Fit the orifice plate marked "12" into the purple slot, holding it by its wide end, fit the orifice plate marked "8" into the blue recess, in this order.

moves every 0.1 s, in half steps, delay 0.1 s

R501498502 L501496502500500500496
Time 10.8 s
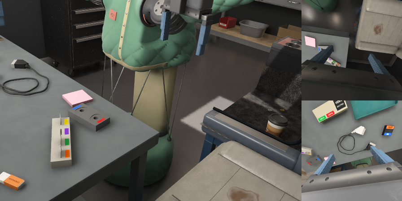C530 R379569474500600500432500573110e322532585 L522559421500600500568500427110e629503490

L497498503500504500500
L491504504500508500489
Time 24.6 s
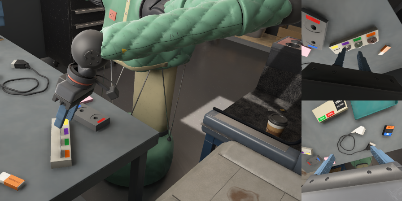C530 R379570474500600500432500573110e322532585 L451609399464593501471489405035e588527435

L508504492507466512500
L508504494507466512500
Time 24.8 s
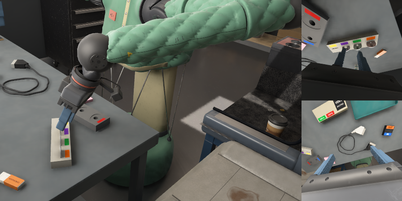C530 R379570474500600500432500573110e322532585 L452610398460592498485491402035e591529436

L508504494507466510500
L508502494506466510500
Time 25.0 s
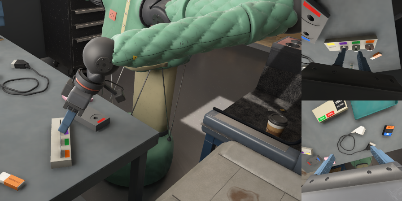C530 R379570474500600500432500573110e322532585 L452611397456590495498494400035e594532437

L508502494506470510500
L505502495504476509500
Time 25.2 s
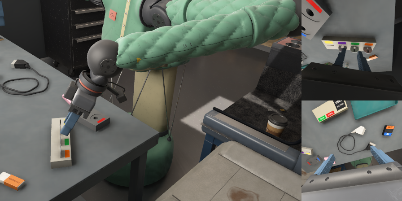C530 R379570474500600500432500573110e322532585 L453612396454588491511496401035e597534438

L505502495502480507500
L504498499501486504500
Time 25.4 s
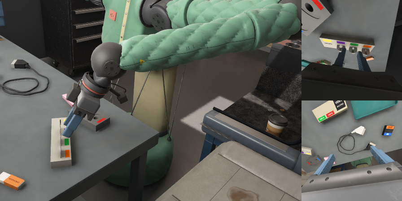C530 R379570474500600500432500573110e322532586 L454613395451587489521499402035e598536438

L504498501
hold
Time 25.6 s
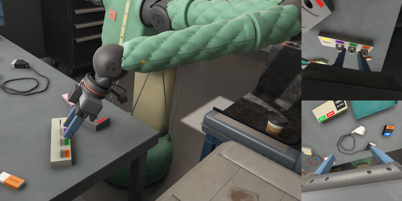C530 R379570474500600500432500573110e322532585 L454613395450586486526500403035e599537439

hold
hold
